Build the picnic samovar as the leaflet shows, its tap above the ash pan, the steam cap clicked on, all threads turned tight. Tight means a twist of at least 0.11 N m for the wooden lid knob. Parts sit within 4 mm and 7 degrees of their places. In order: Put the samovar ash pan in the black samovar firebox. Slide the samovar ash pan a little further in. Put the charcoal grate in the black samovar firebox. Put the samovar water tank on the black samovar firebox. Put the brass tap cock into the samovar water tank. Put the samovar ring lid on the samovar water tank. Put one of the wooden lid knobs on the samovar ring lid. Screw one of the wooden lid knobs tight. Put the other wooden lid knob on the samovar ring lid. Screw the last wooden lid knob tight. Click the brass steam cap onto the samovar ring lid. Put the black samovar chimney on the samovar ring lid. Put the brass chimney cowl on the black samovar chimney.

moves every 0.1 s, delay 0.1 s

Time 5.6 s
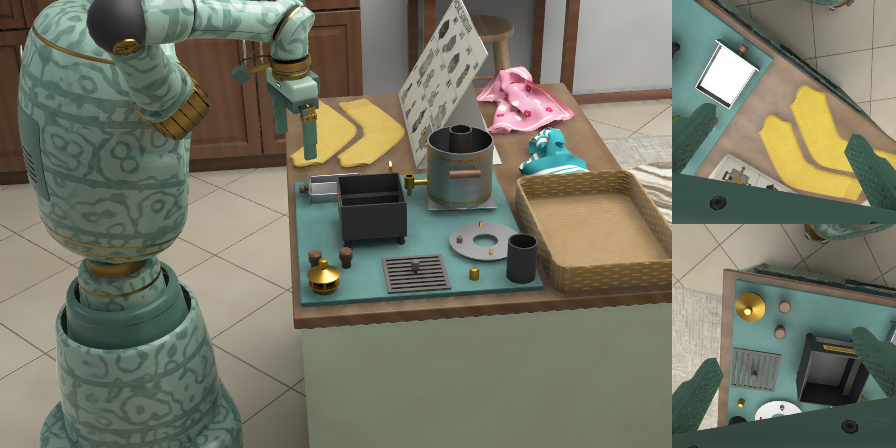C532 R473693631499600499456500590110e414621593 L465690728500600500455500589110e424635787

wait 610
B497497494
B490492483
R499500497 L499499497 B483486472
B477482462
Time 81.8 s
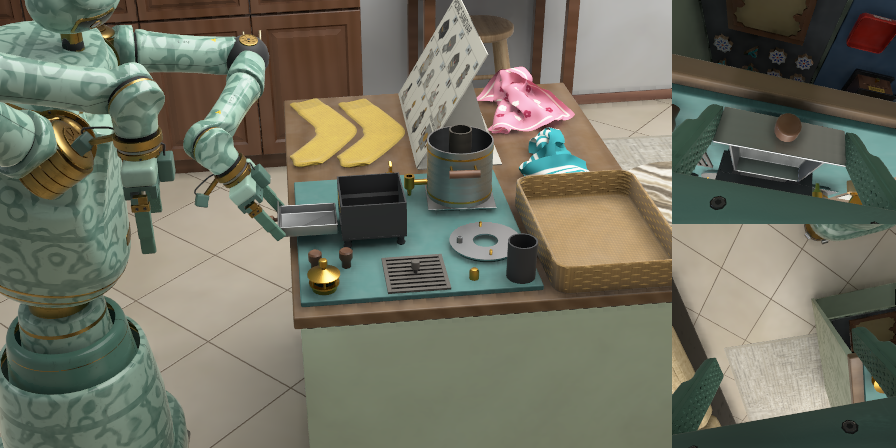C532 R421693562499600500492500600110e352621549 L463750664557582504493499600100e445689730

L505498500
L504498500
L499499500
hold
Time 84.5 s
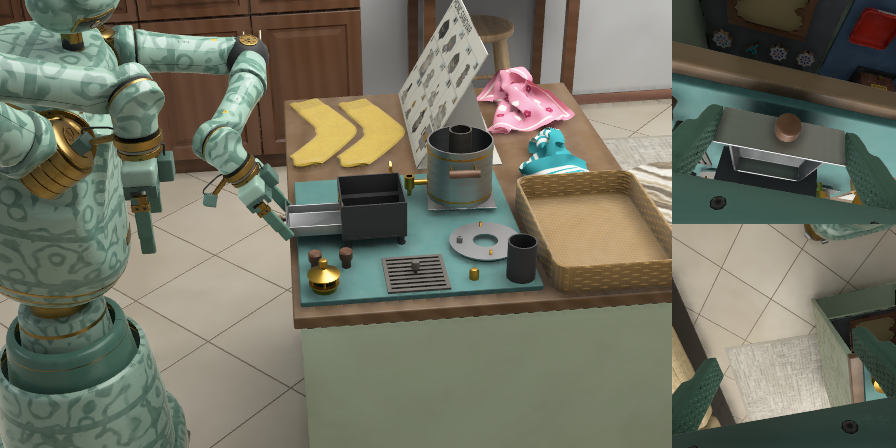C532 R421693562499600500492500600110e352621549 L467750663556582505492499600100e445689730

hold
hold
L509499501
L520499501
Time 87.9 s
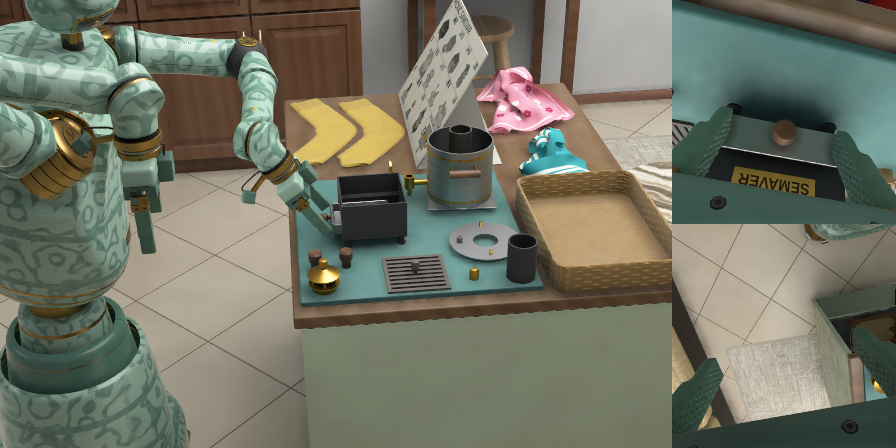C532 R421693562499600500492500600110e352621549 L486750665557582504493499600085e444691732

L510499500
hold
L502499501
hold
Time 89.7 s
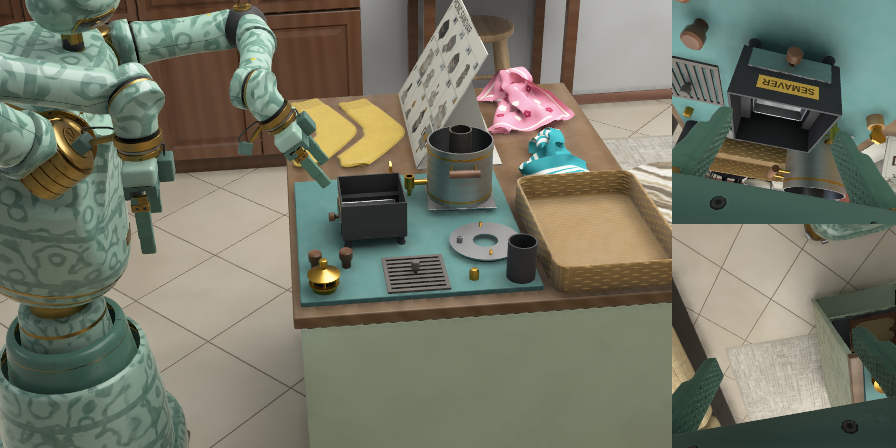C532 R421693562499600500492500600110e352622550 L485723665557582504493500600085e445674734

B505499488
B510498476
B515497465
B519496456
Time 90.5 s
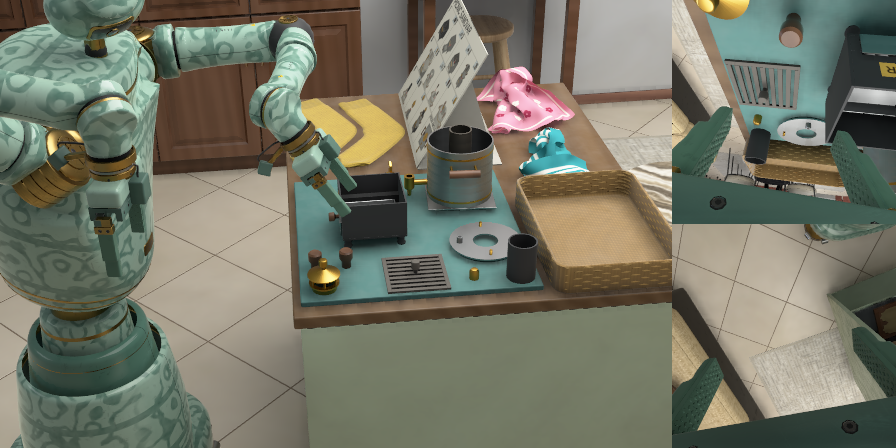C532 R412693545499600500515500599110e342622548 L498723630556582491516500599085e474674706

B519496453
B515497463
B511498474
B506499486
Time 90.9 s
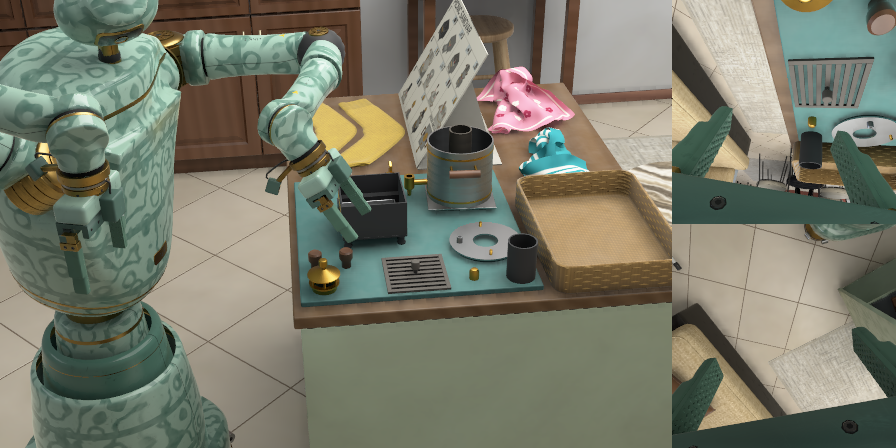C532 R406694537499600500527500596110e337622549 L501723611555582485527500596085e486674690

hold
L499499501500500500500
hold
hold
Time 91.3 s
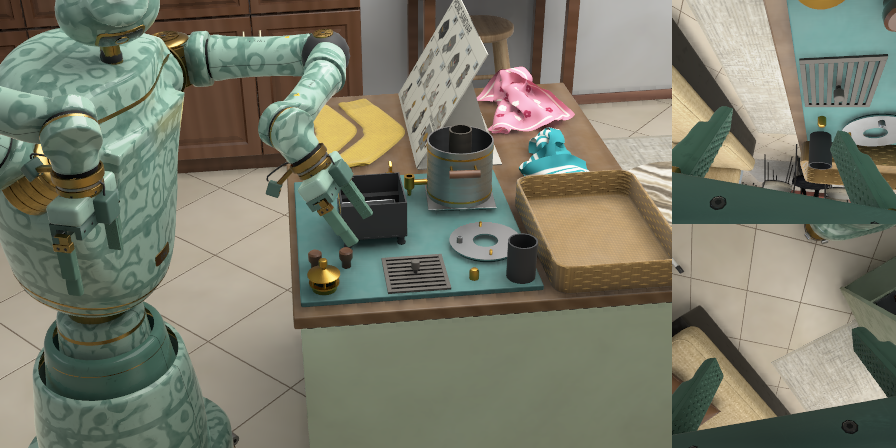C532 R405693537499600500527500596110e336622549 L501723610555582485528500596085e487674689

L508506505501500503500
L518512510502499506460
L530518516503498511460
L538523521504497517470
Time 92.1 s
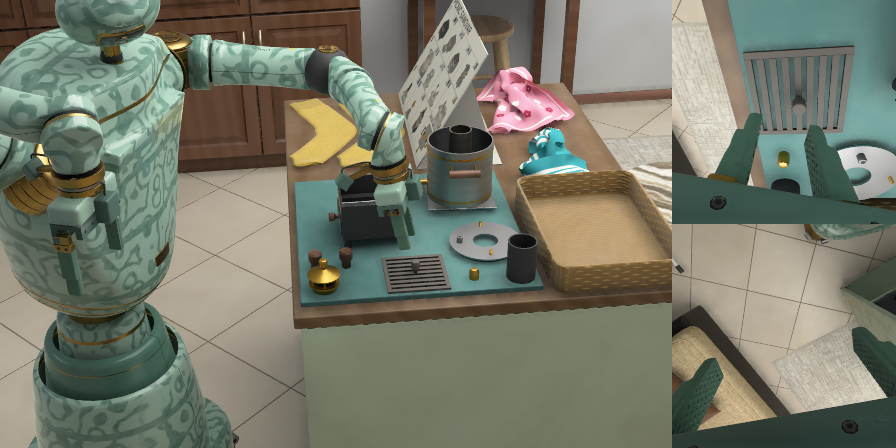C532 R406693537499600500527500596110e336622549 L525741625511599497521500598038e487685691

L509515507503498511500
L503510503501499505500
L500506501
L500504500500500500500
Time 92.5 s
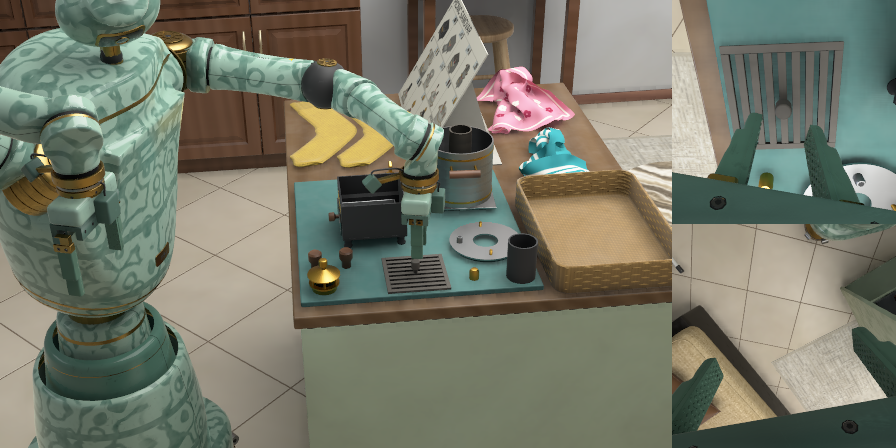C532 R406693537499600500527500596110e336622549 L527746627500600499519501598038e486687686

hold
hold
hold
hold
hold
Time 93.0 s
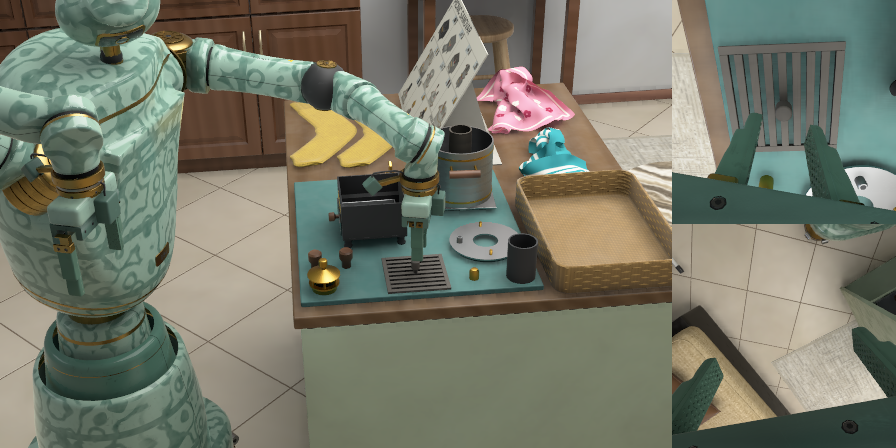C532 R406693537499600500527500596110e336622549 L527747626500600500519500598038e486688686

hold
L500499500
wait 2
L497508499
L495516499
L496520500501500500500
L499519500
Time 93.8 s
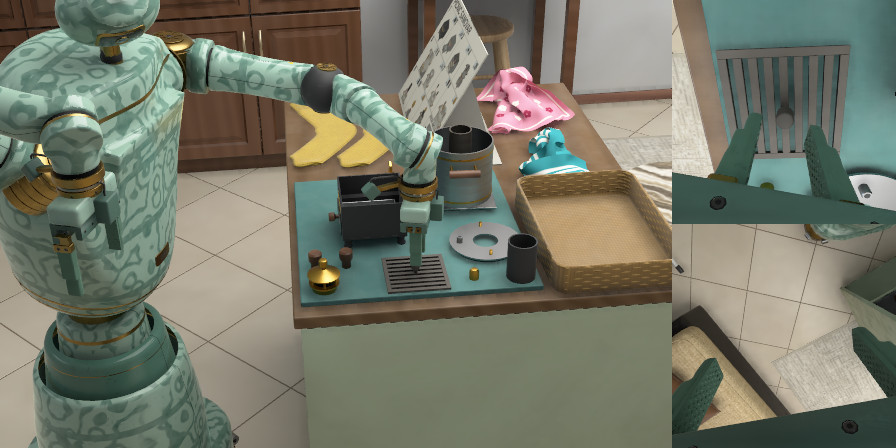C532 R406693537499600500527500596110e336622549 L526751626500600500519500598038e485691685

L500511500
L499503500
hold
L500500501500500499463
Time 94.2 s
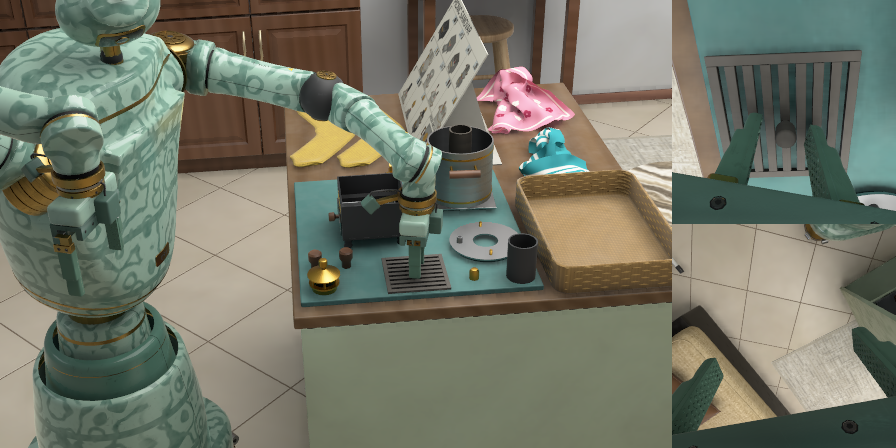C532 R406693537499600500527500596110e336622549 L526756626500600501519500598038e485693684

hold
hold
hold
hold
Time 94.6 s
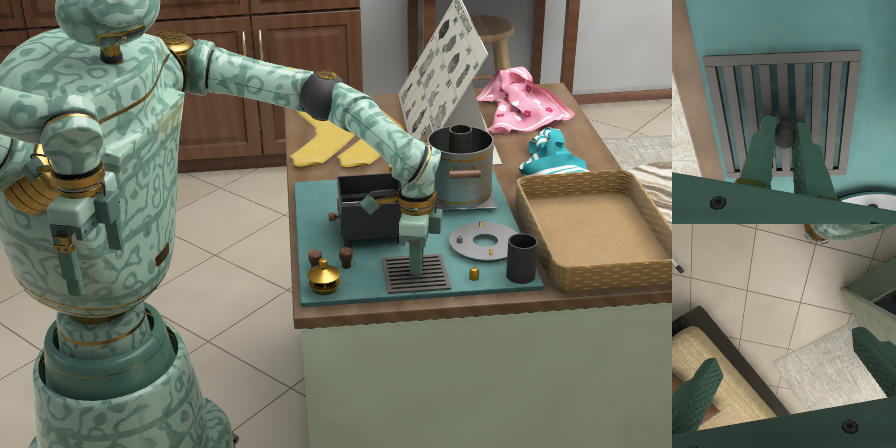C532 R406693537499600500527500596110e336622549 L526756626500600501519499598015e485693685

hold
L499487500
L497473501
L494458504
L490448509
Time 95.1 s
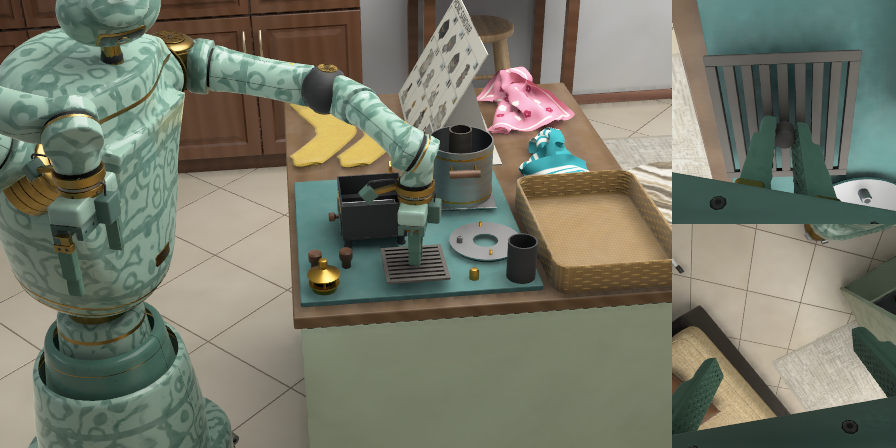C532 R406694537499600500527500596110e336622549 L525745627501600500519499598015e486687688

L485446519500500501500
L480452530
L479465542
L479477551501500501500
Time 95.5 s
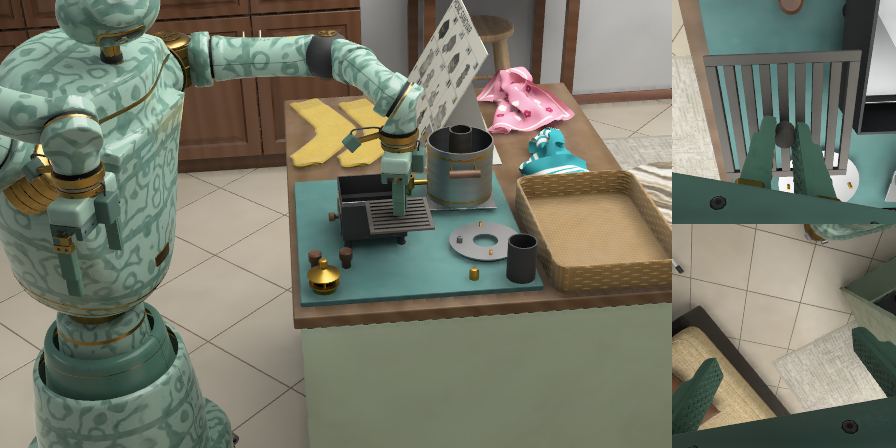C532 R406694537499600500527500596110e336622549 L516724642501600500519500598015e488676705

L479490556
L481500554
L485505546
L489507533
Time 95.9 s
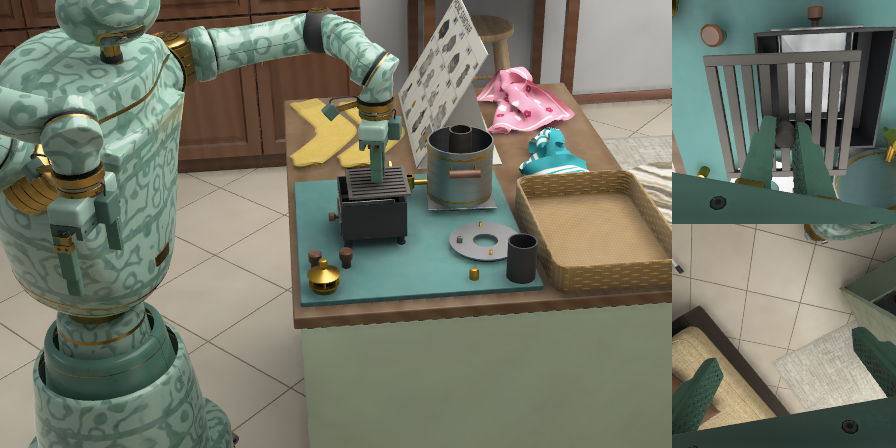C532 R406693537499600500527500596110e336622549 L508725663501600500519500598015e483674728

L493508519
L497508508
L499506503
L499503501
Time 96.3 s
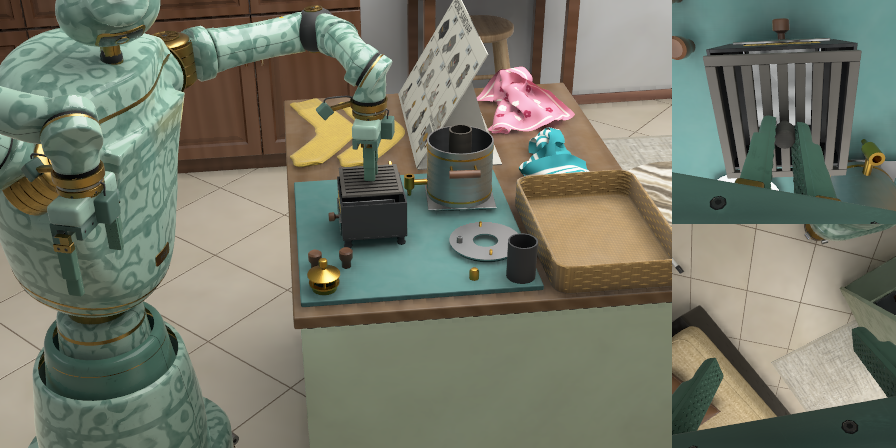C532 R406693537499600500527500596110e336622549 L507728666500600501519499598015e481677733

hold
hold
L500499500
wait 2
L500504499
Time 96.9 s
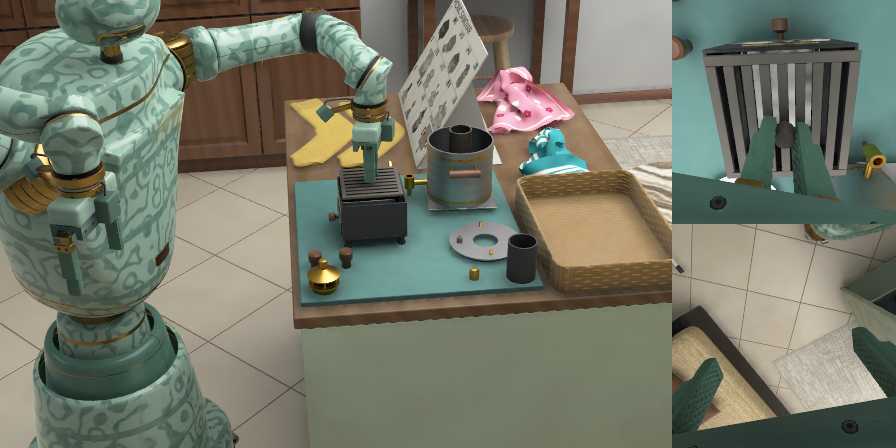C532 R406693537499600500527500596110e336622549 L507729666501600501519499598015e481677733

L501509499
L501510499
L500510500
L499515500
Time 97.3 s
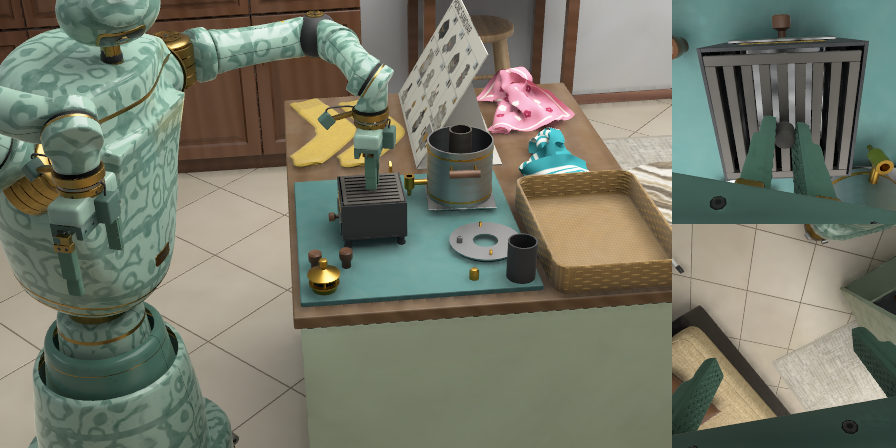C532 R406693537499600500527500596110e336622549 L507735666500600501519499598015e481680733

L499519500
L500516500
L500510500
L499506500
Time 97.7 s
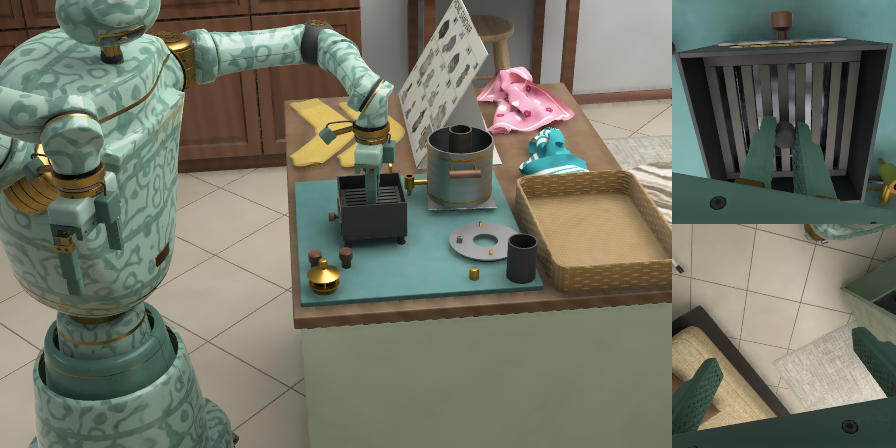C532 R406693537499600500527500596110e336622549 L507741666500600501519499598015e481684732

L499503500
hold
hold
L500500501500499500515
hold
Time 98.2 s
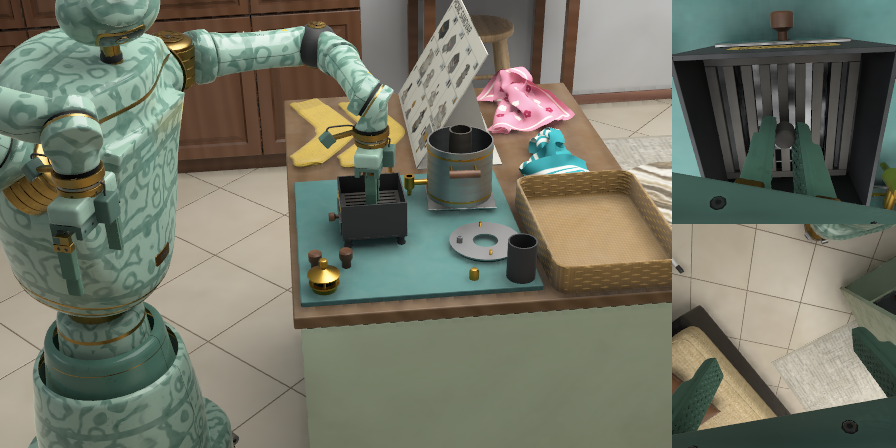C532 R406693537499600500527500596110e336622549 L507742666500600501519499598015e481684732

L499500501500500500500
L499500500
hold
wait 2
L500490501
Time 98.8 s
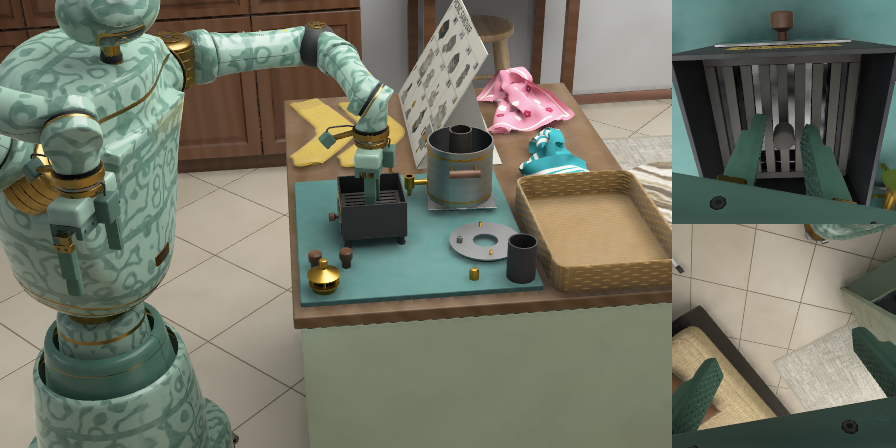C532 R406693537499600500527500596110e336622549 L507742666500600501519499598030e481685733

L501480501500502500500
L504481503500507500500
L509485507500511500538
L518483512500516500500
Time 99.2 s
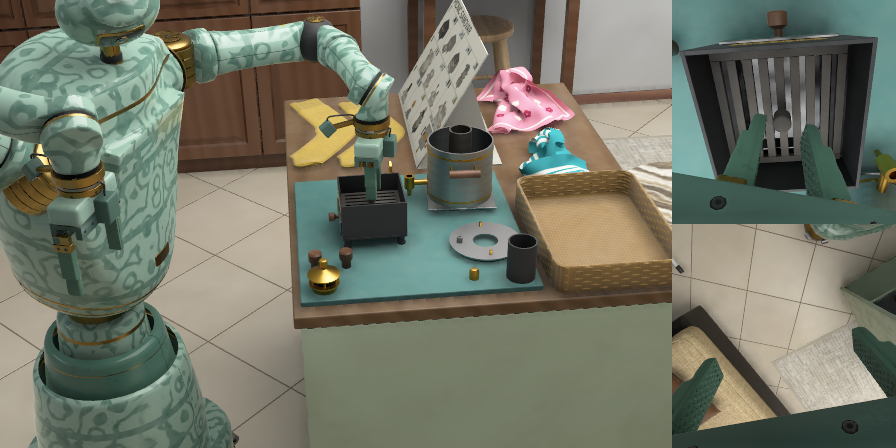C532 R405693537499600500527500596110e336622549 L509736667500600501526499597030e481681733

L525478517500521500500
L533471523500526500500
L541466528500531499500
L545466531500536499500
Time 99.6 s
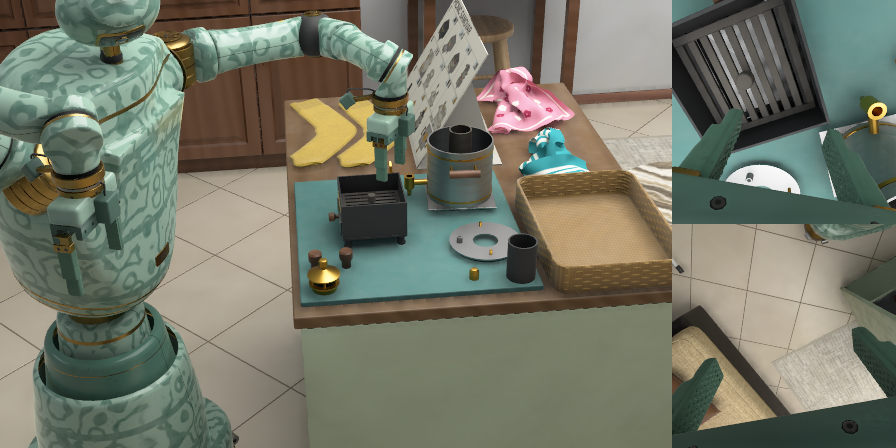C532 R406693537499600500527500596110e336622549 L524722678500600500563500577068e480678734

L547470532500538500500
L549478533500539499500
L548486532501538498500
L539495526501532499500
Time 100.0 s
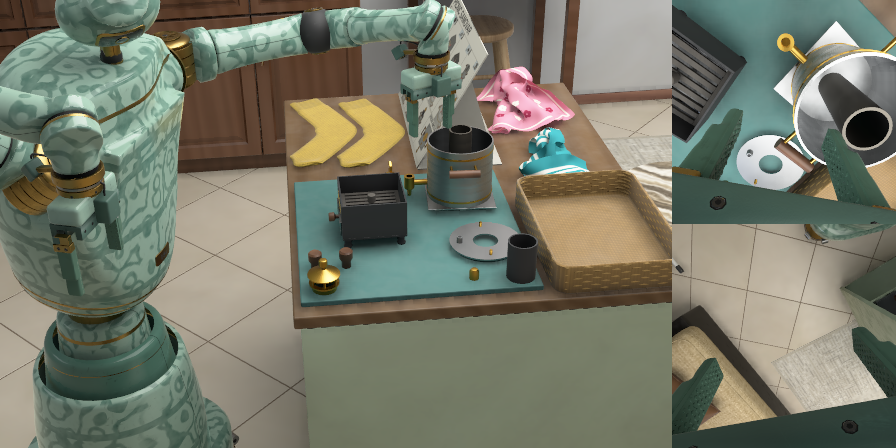C532 R406693537499600500527500596110e336622549 L542713691500600499594501535068e483676726

L528501519501525499500
L517506512501517498500
L508508506501509498500
L503506502501504499500
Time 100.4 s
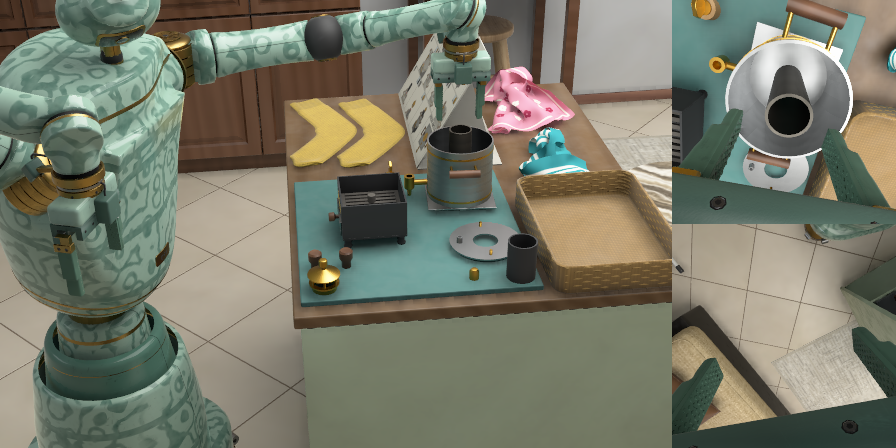C532 R406693537499600500527500596110e336622549 L553715699499600499600501501068e486677719

L501503500
hold
hold
hold
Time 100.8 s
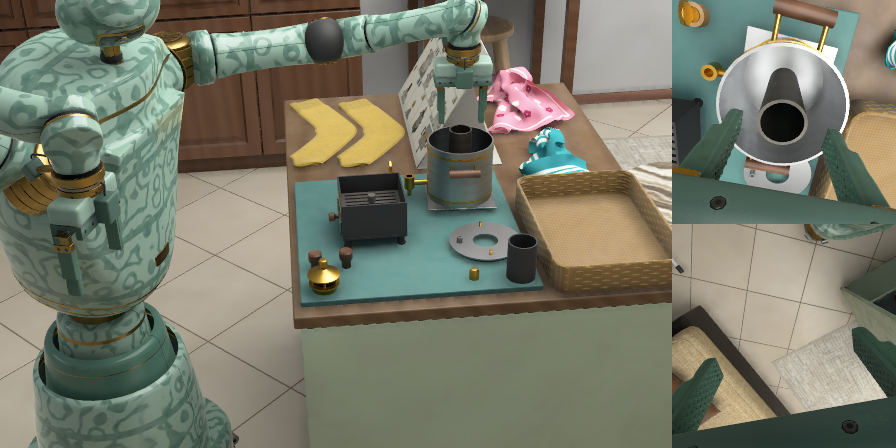C532 R406693537499600500527500596110e336622549 L553716699500600500600500500068e486678718

L499507499
L498515497500500499500
L499520498
L500522499
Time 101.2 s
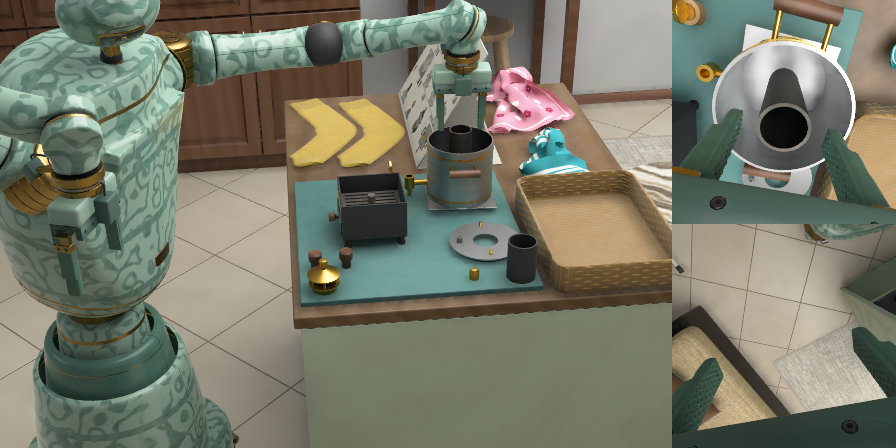C532 R406693537499600500527500596110e336622549 L553723698500600500600500500068e485681720

L499521500
L499517500
L500508500
hold
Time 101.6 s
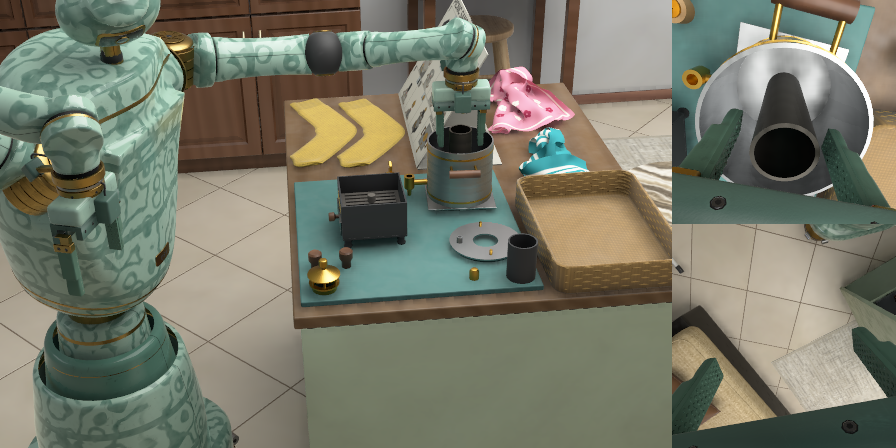C532 R406693537499600500527500596110e336622549 L553729698500600500600500500068e485685721

hold
L499499500500500500460
L499499500500500500460
L500500500500500500460
L500500500500500500490
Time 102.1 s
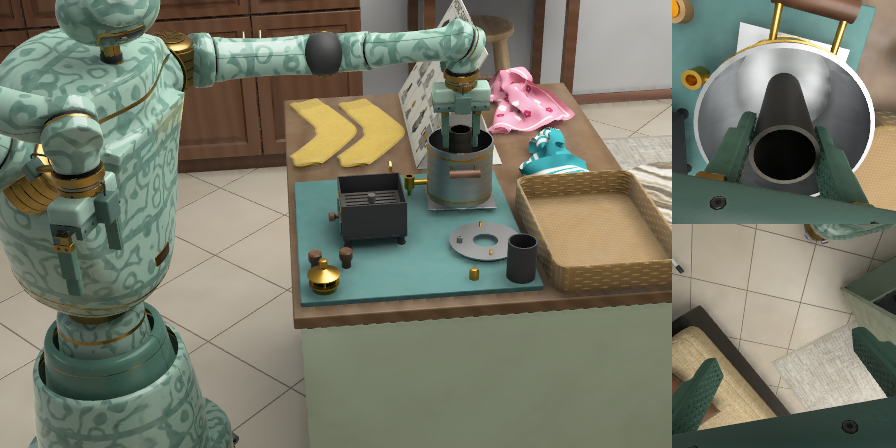C532 R406693537499600500527500596110e336622549 L553728698500600500600500500046e485685720

L500500500500500500490
L500500500500500500490
hold
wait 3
L499488500
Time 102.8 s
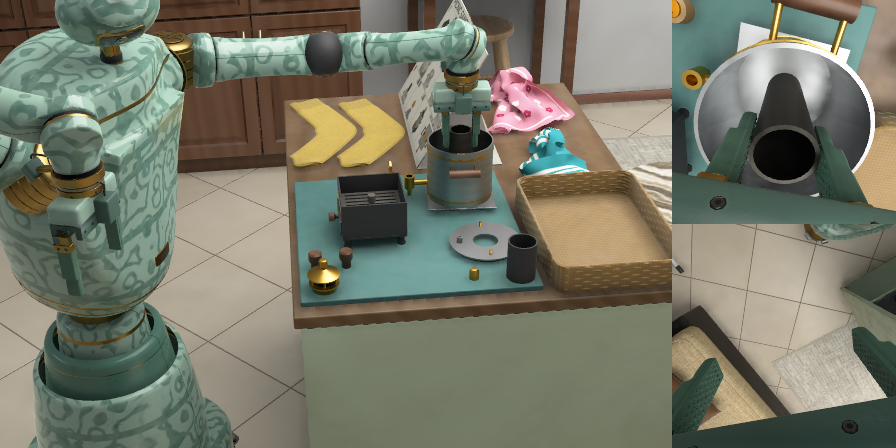C532 R406693537499600500527500596110e336622549 L553728698500600500600500500046e485685720

L497475498
L493460493500499499500
L488449488
L481448483500499499500
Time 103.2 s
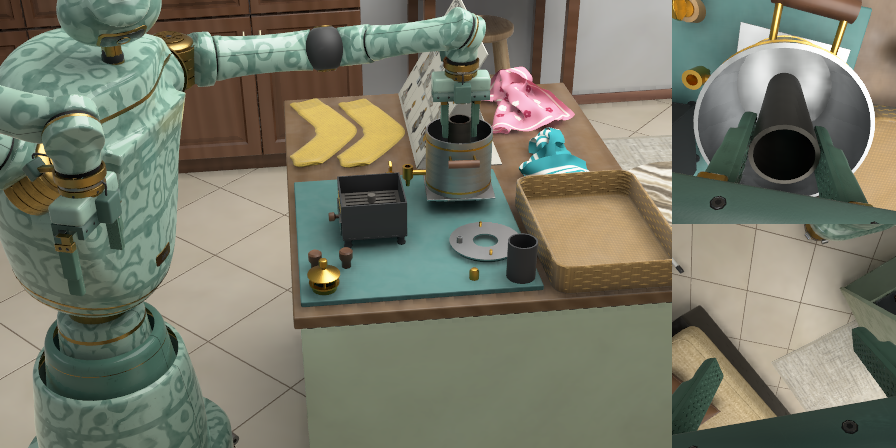C532 R406693537499600500527500596110e336622549 L550714695500600500600500501046e485678721

L475455478
L469463475500499500500
L463471473499498500500
L457481473499498500500
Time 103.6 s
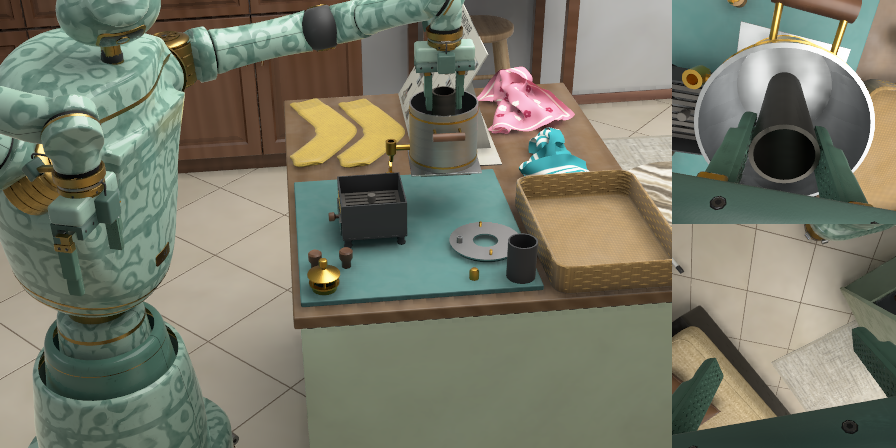C532 R406693537499600500527500596110e337622549 L539700686500600501600500503046e483669725

L454489473
L453495474500499501500
L453498475
L458500478500499501500
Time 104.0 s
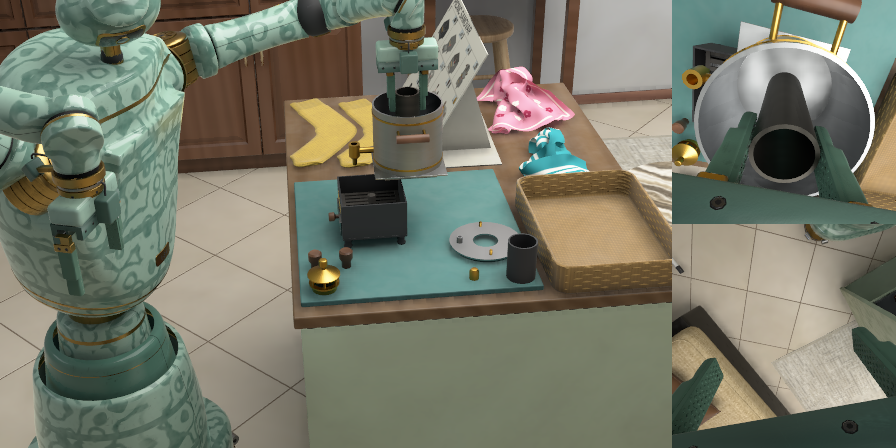C532 R406693537499600500527500596110e337622549 L520698674501600501600499506046e481665730

L465501482
L477504488500499500500
L489505495e501508501
L496503499e501508501
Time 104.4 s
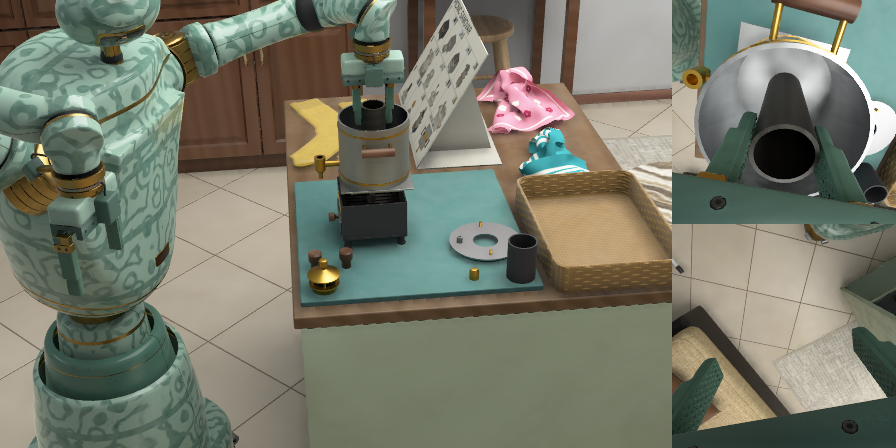C532 R406693537499600500527500596110e337622549 L508701667501600501600499507046e481666730

L498501500e500502501
Le500500500
hold
hold
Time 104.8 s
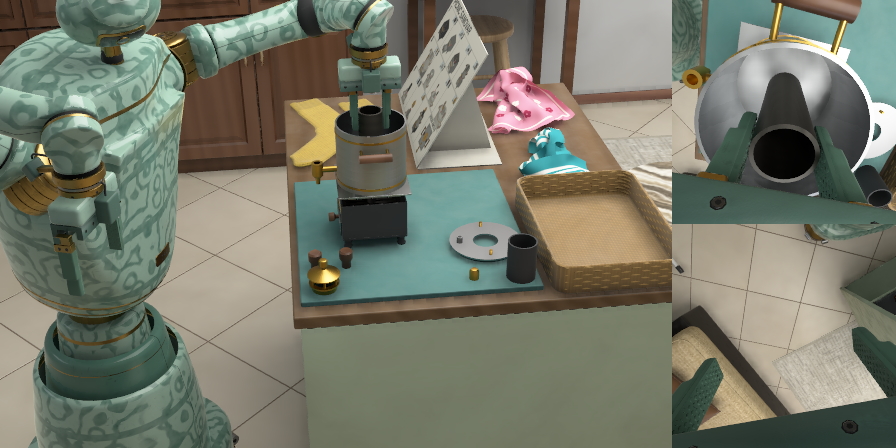C532 R406693537499600500527500596110e336622549 L507701667500600500600500507046e481667730

hold
L499498499
L498500498
L498501498
L499502499500499500500
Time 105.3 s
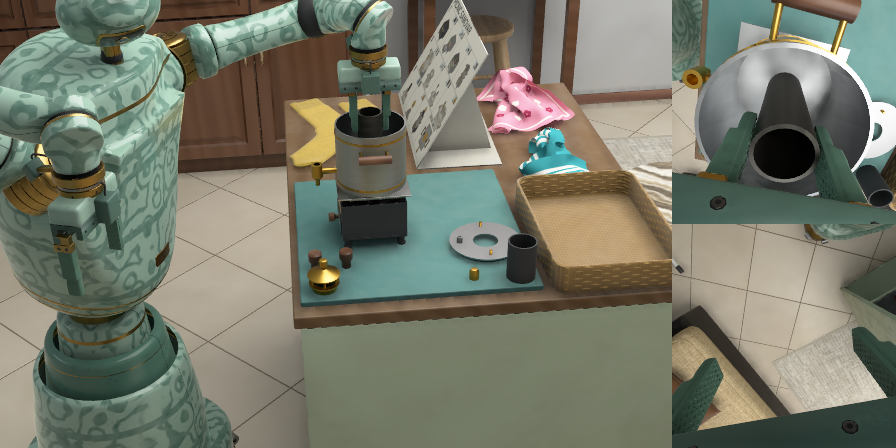C532 R406693537499600500527500596110e336622549 L507703666500600500600500508046e481668730

L499503500
L499503500
L499502500
L499502500
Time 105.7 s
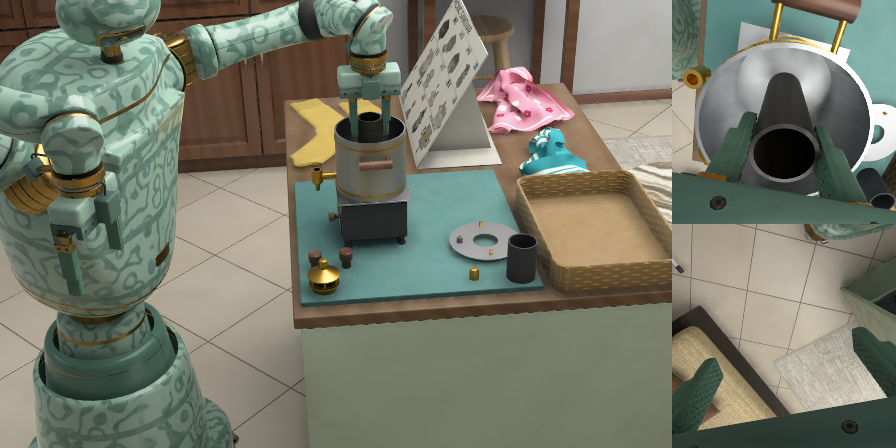C532 R406693537499600500527500596110e336622549 L507705666500600500600500508046e482669730

L499502500
L499502500
L499502500
L499497500
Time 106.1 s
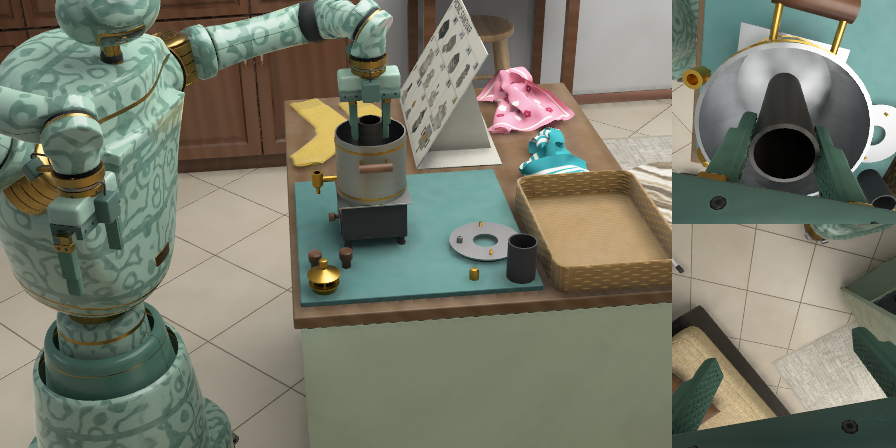C532 R406693537499600500527500596110e337622549 L507706666501600500600499508046e482670730

hold
hold
hold
hold
hold
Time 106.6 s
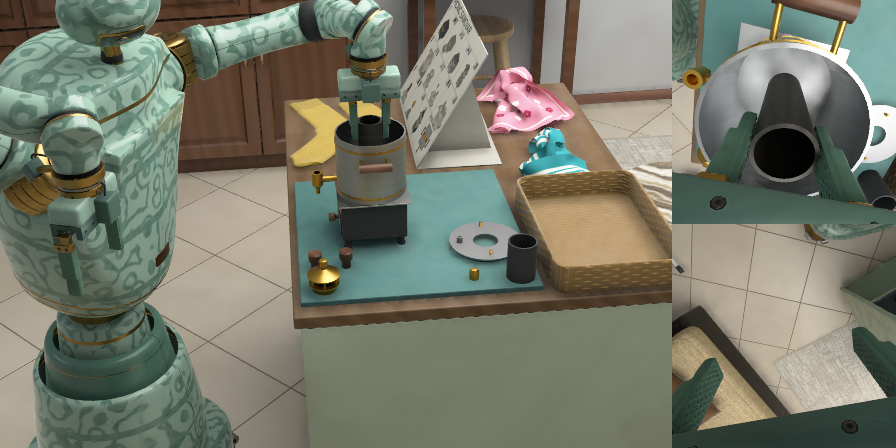C532 R406693537499600500527500596110e336622549 L507706666500600501600500508046e482670730

L499499500500500500516
hold
hold
hold
L500500500
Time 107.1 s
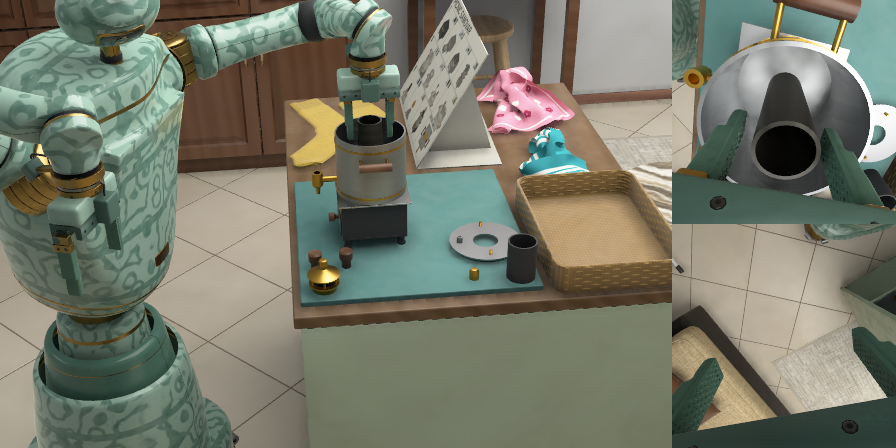C532 R406693537499600500527500596110e336622549 L507706666500600501600499508062e482670730

hold
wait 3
L499500501
hold
hold
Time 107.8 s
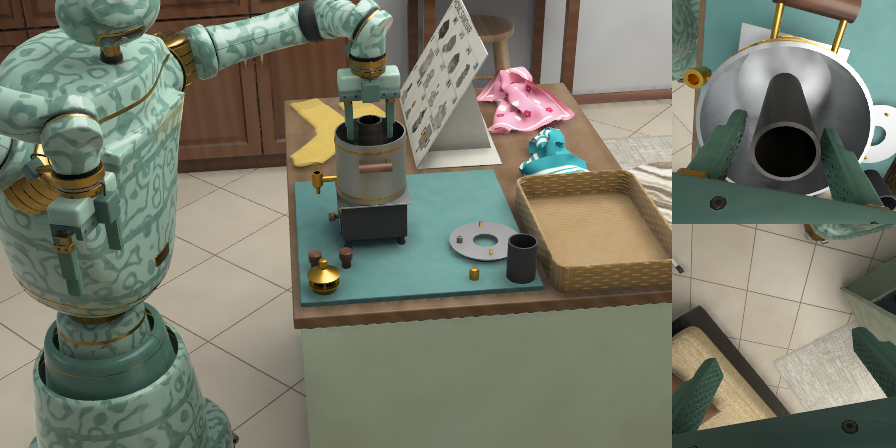C532 R406693537499600500527500596110e337622549 L507706666500600501600500508062e482670730

L500489500
L500479501
L500475503
L501476508
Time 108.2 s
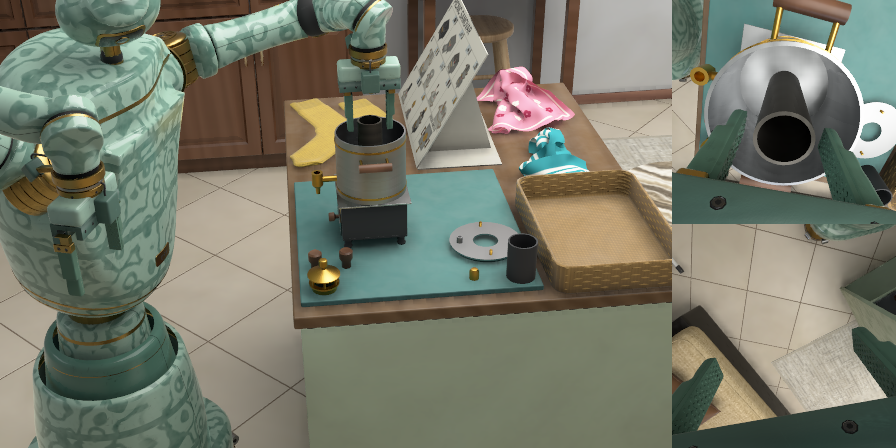C532 R406693537499600500527500596110e336622549 L507697667500600500600499508062e481665730

L504482520
L507489533500500500460
L508500546499501500460
L509510553499501501477e480507538
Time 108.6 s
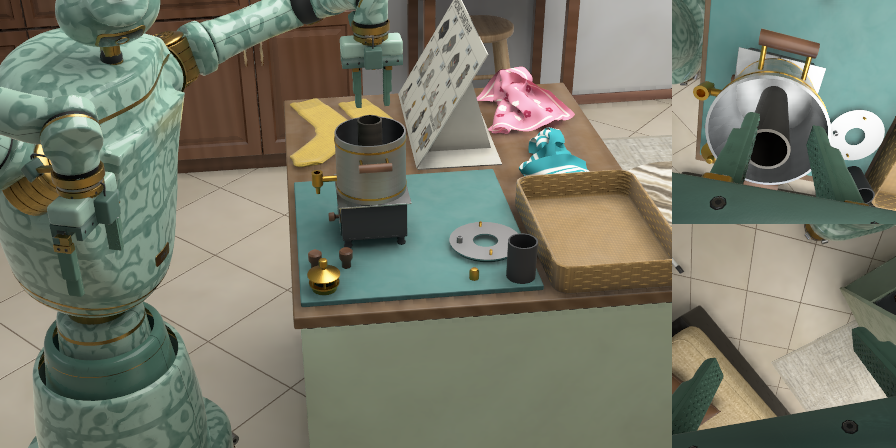C532 R406694537499600500527500596110e337622549 L510695683500600499600500507021e476663740

L509523552
L509534546
L508542539
L508546535
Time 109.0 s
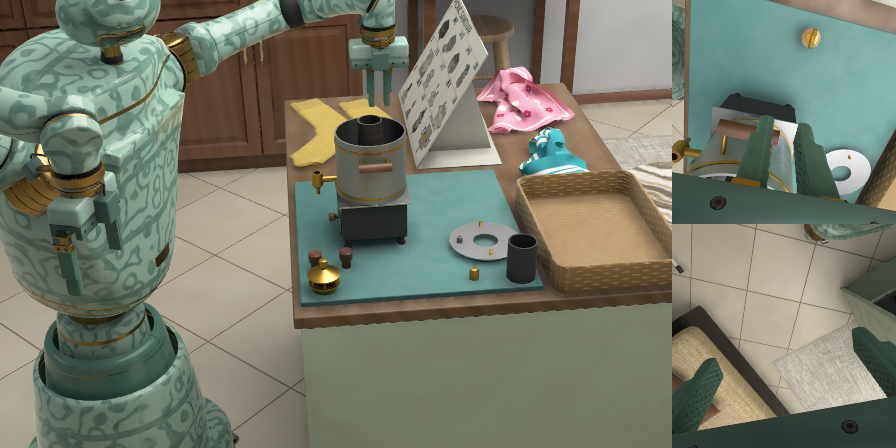C532 R406693537499600500527500596110e336622549 L513711703499600499600501507019e467673753

L509549531
L509552526
L507549518
L505544512500501499500
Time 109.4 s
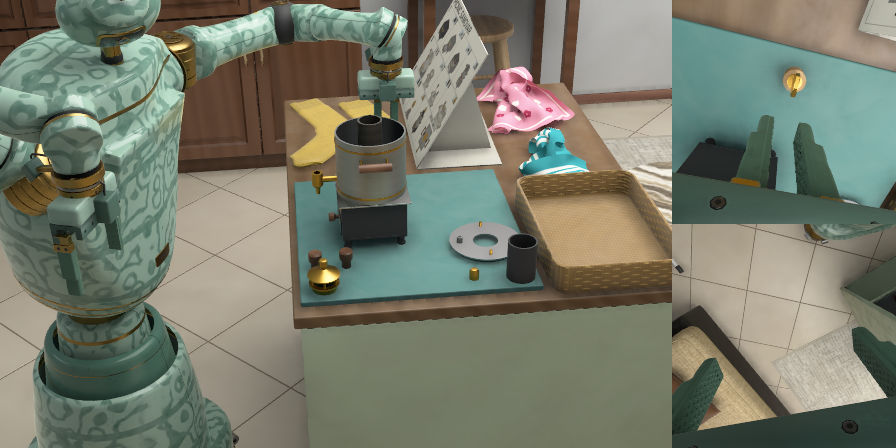C532 R406693537499600500527500596110e336622549 L516731713499600500600501507019e462683759

L503531505
L501519501
L500510499
L499504499
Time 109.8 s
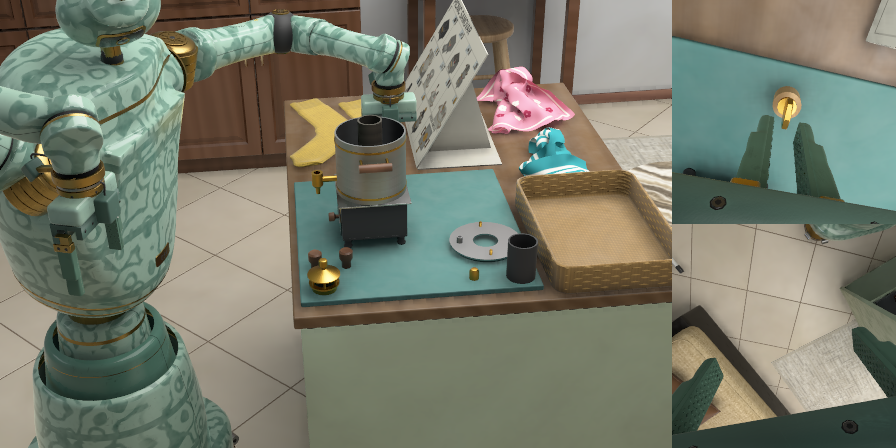C532 R406693537499600500527500596110e336622549 L517741714499600500600501506019e461686759

L499501500
hold
hold
L501507500499499500500
L503516500499498500500
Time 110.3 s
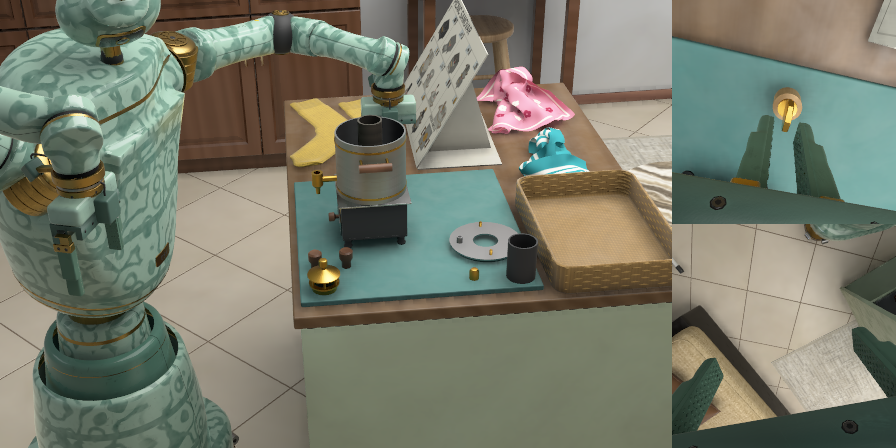C532 R406693537499600500527500596110e336622549 L517742715500600500600500506019e461687759

L502519501
L500517500
L499510500
hold
